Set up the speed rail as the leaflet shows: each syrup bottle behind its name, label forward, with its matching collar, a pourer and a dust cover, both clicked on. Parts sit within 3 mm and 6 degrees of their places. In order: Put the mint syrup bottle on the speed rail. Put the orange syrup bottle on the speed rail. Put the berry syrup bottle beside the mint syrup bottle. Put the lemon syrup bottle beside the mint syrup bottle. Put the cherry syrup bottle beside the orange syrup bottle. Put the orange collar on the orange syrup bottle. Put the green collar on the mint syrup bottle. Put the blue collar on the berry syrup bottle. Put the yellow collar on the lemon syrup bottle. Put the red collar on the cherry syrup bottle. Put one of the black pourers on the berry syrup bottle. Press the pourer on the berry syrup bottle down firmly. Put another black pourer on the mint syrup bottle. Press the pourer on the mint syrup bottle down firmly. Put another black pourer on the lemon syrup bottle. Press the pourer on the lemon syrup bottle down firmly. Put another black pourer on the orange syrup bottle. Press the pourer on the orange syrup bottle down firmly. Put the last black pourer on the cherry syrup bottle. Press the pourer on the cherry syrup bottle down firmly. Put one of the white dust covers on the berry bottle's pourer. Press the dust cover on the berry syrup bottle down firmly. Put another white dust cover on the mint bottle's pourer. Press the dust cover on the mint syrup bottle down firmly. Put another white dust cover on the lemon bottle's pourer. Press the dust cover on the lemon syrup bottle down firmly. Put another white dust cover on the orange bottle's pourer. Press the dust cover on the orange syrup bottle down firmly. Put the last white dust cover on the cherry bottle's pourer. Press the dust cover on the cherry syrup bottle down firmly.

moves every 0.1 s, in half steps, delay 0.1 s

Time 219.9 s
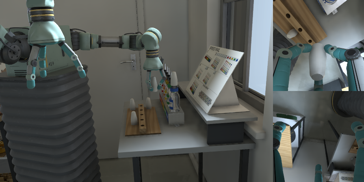C515 R442528410500600500535500594142t500418647i571541647m429541647e374449405 L524566528500600500599500489031t500522646i521488646m480488646e503516595

L571400616
L575416624
L577428629
L577442629
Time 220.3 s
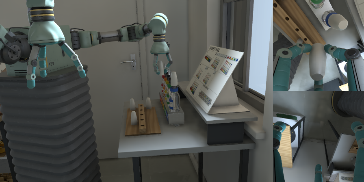C515 R442528411500600500535500594142t500418647i571541647m429541647e374449405 L535552546500600500599500489030t500522646i521488646m480488646e500505606

L575456624
L565482608
L551506587
L532526555
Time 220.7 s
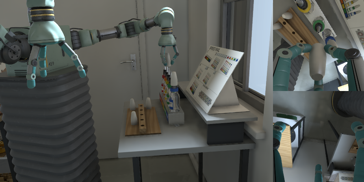C515 R442528411500600500535500594142t500418647i571541647m429541647e374449405 L547548564500600500599500489030t500522646i521488646m480488646e497500613

L517534531
L504528512
hold
hold
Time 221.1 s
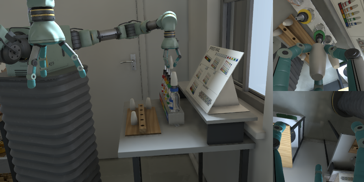C515 R442528411500600500535500594142t500418647i571541647m429541647e374449405 L549553568500600500599500489030t500522646i521488646m480488646e496503614

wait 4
L498498499
L496498499
hold
hold
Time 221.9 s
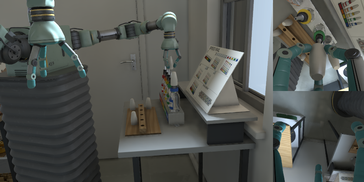C515 R442528411500600500535500594142t500418647i571541647m429541647e374449405 L549553568500600500599500489030t500522646i521488646m480488646e496503614

Li489506496m511505496
hold
hold
L500514500
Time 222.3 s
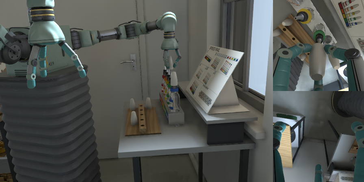C515 R442528411500600500535500594142t500418647i571541647m429541647e374449405 L549553568500600500599500489031t500522646i521488646m480488647e496503614

L503534499t500493498i491505496m510505496
L503560497
L503574497
L501572498t500493497i490505496
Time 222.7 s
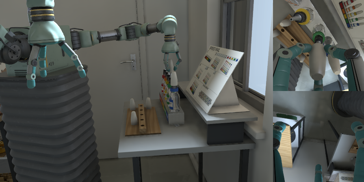C515 R442528411500600500535500594142t500418647i571541647m429541647e374449405 L549560567500600500599500489031t500522647i522488646m480488647e497507614

L500562500
L497548501
L497538501
L496526501
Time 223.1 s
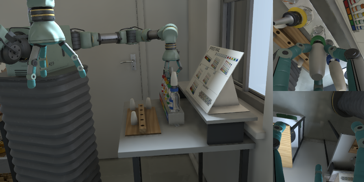C515 R442528411500600500535500594142t500418647i571541647m429541647e374449405 L550569567500600500599500489031t500522646i522488646m480488647e497512614

hold
hold
Lt500493497i489506495m511506495
Lt500491496i487507494m512507494
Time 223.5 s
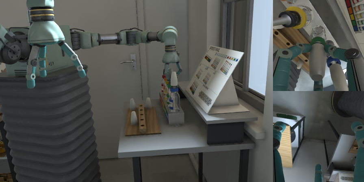C515 R442528411500600500535500594142t500418647i571541647m429541647e374449405 L550571567500600500599500489030t500522646i521488646m480488646e497513614

Lt500490496i486507494m514507494
Lt500495498i493504497m507504497
L497502501t500501500i500500501m500500501
Lt500502500i501499500m498499500
Lt500503500i502499500m498499500
Lt500504500i503498500m497498500
Lt500508500i507496500m493496500
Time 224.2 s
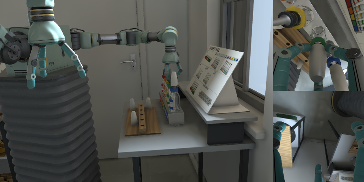C515 R442528411500600500535500594142t500418647i571541647m429541647e374449405 L550572567500600500599500489035t500525646i524487646m478487646e497514614

Lt500509500i507496500m492496500
Li504497500
Lt500504500
hold
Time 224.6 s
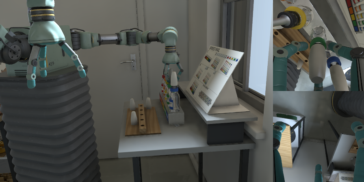C515 R442528411500600500535500594142t500418647i571541647m429541647e374449405 L550572567500600500599500489053t500534646i530483646m470483647e497513614

L498508499
L498526499
L498546499
L497556501
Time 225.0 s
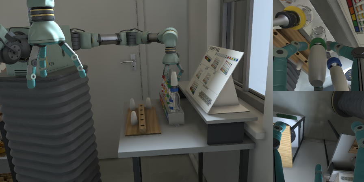C515 R442528411500600500535500594142t500418647i571541647m429541647e374449405 L550575567500600500599500489053t500535646i530483646m470483647e497515614

L497560501
L497556501e499542491
L497544501
hold
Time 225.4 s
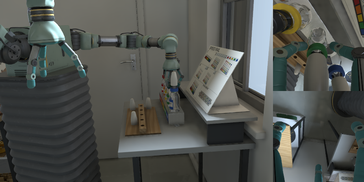C515 R441528411500600500535500594142t500418647i571541647m429541647e374449405 L550581567501600499599499489053t500535646i530482646m470483647e496520613

hold
L498534506501500503500
L498534506
L496534505
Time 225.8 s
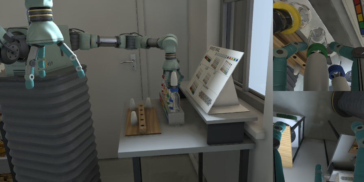C515 R441528410500600500535500594142t500418647i571541647m429541647e375449405 L550581566501600499599499490053t500535646i530482646m470483647e496520613

hold
L496522507
L496506507
L496476505
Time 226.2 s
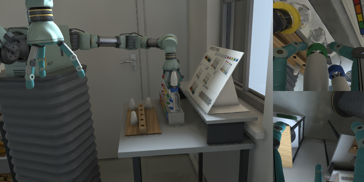C515 R441528410500600500535500594142t500418647i571541647m429541647e375449405 L550581567501600499599499490053t500535646i530482646m470483647e496520613

L496440505
L493398502
L489358501t500499500i499501500m501501500
L480342496500504500500i498501500m503501500
